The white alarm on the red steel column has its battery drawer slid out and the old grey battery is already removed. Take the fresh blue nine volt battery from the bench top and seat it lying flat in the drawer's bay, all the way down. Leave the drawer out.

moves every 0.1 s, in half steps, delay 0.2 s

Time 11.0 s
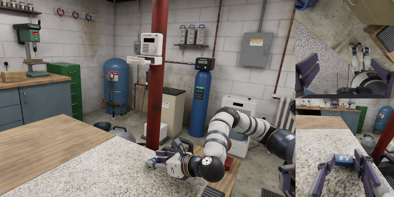C516 R511603399437537568571494570048e579565417 L586578322512599502482500598120e630549287

hold
R500500500
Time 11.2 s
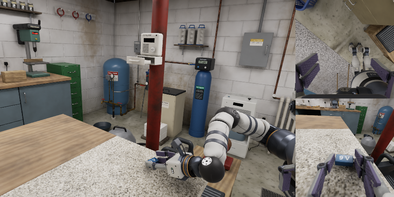C516 R511603399437537568571494570057e579566417 L585578322512599502482500598120e630549287

hold
hold
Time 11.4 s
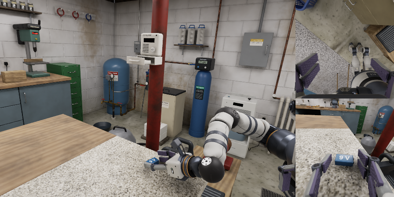C516 R511603399437537568571494570066e579566417 L585578322512599502482500598120e630549287

R500484500499498498500
R501466502497494495500
R500456504493482485500
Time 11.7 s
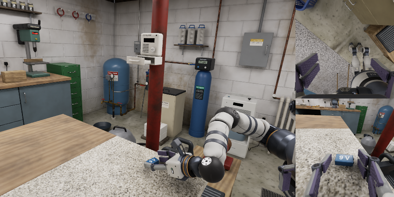C516 R511603399437537568571494570066e579566417 L585578322512599502482500598120e630549287

R503456508489470479500
R502466511485458474500e503448598
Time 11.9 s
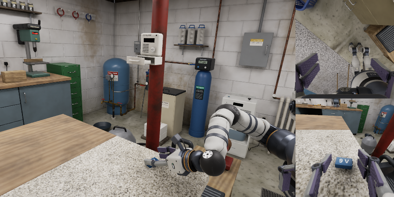C516 R511599399435540565568493573066e580563419 L585578322512599502482500598120e630549287

R503480512485450474484e503462615
R503490512484444479500e505478625
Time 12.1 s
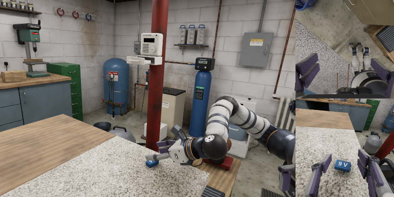C516 R511594400431549554557491581066e581556426 L585578322512599503482500598120e630549287

R505496511485440484500e509492628
R505500511485438488500e505520630
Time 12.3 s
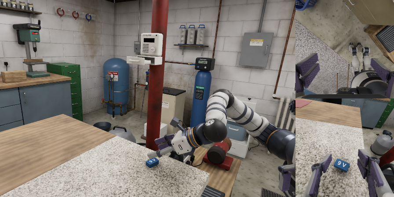C516 R512593401427558537539491591066e581552438 L585578322512599503482500598120e630548287

R505502511487438494500e505542630
R504504514486438504500e514552624
